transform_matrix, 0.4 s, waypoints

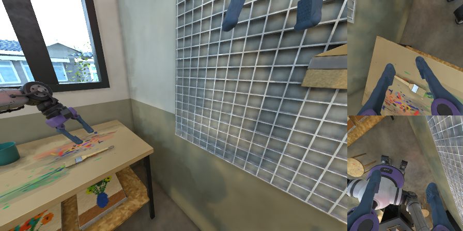R 351 -137 565, 0 0 -100, 0 -100 0, 100. L 561 400 235, 21 -40 -89, -95 14 -29, 48. Camera 133 2 493, 93 2 -36, 2 -100 0
right matrix: 1.000 0.000 0.001 0.351 0.000 -1.000 0.001 -0.137 0.001 -0.001 -1.000 0.565; gripper: 0.100
left matrix: -0.237 -0.947 0.215 0.561 -0.908 0.137 -0.396 0.400 0.346 -0.289 -0.893 0.235; gripper: 0.048

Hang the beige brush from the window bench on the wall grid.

left matrix: 0.149 -0.919 0.366 0.606 -0.864 -0.301 -0.404 0.443 0.481 -0.256 -0.838 0.189
